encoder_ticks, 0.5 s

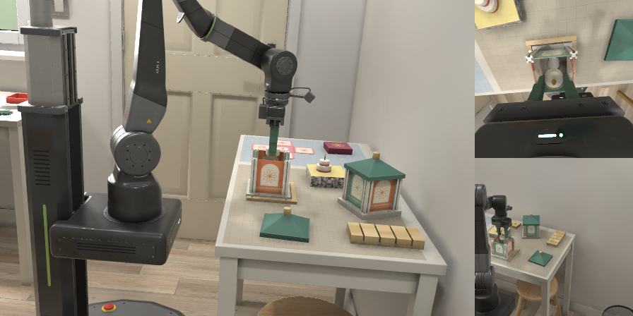R joints -23 14 100 0 65 24, 420 83 137, 0 0 -100, -2 -100 0, 36. Torso joints 307. Base. Camera 377 -1236 517, -4 95 -30, 100 6 6
1786,2211,3191,2048,2789,2324,36,307,0,0,2048

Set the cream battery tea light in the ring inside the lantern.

1782,2291,3264,2051,2636,2326,31,307,0,0,2048
